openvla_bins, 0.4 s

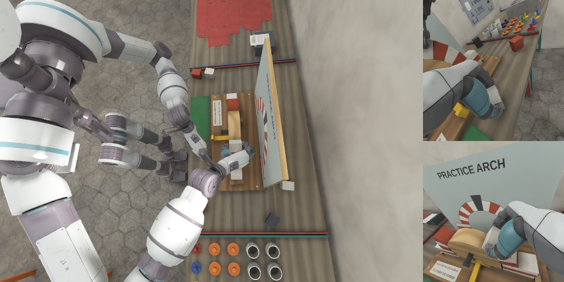R 106 23 824, 8 -41 91, 99 -5 -11, 49, tips 22 22 153, 30 91 155, 6 91 154. L -69 59 1019, 3 38 92, -72 -64 29, 49, tips 21 -20 153, 30 -90 154, 6 -90 154. Base. Camera 1024, -11 -30 -95

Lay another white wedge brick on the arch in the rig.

129 128 128 125 128 128 109 126 111 131 128 139 130 128 135 130 127 120 116 128 125 125 73 128 127 128 128 130 128 128 130 128 128 128 128
